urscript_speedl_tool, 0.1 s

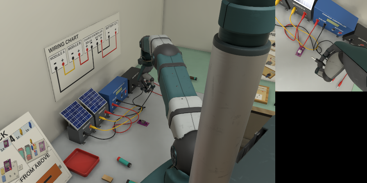R 65 680 1047, 44 75 -49, -57 66 50, 0, tips 18 36 106, 19 54 108, 6 45 63. Base. Camera 811, 0 54 84, 100 0 0

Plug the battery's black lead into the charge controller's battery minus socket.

speedl(in_tool([0.024, 0.104, -0.057, -0.39, 0.68, 1.21]), a=5)
rq_move(255)
set_thumb([0.000, 0.000, 0.000])
set_index([0.000, 0.000, 0.000])
set_middle([0.000, 0.000, 0.000])
set_base([0.000, 0.000, 0.00])
